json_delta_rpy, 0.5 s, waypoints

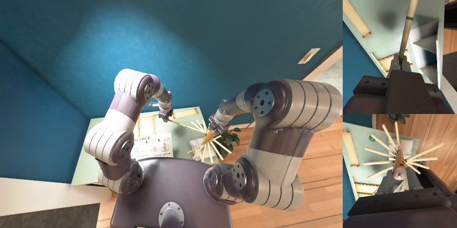R 328 -214 330, 1 -1 -100, -83 -56 0, 37. L 420 73 276, 0 0 -100, -95 31 0, 10. Base. Camera 13 5 933, 57 4 -82, 8 -100 0

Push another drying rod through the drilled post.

{"right": {"position": {"x": -0.1, "y": 0.6, "z": -1.5}, "grip": 0.29}, "left": {"position": {"x": -3.6, "y": -11.1, "z": 2.3}, "grip": 0.00}, "base": {"forward": 0.1, "left": 0.1, "turn_left": 0.0}}
